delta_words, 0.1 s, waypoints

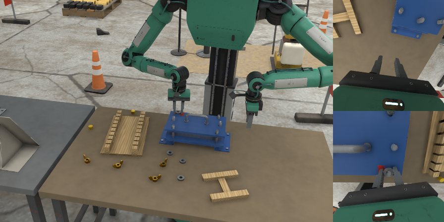R 72 918 1467, 0 100 -1, -100 0 0, 27. L 384 847 1260, 0 100 0, 16 0 99, 36. Base. Camera 1879, 1 53 85, 100 -1 0

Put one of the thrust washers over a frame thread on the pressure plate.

R down 4 tipaway 0 open 15 L right 1 tipaway 0 B500499500
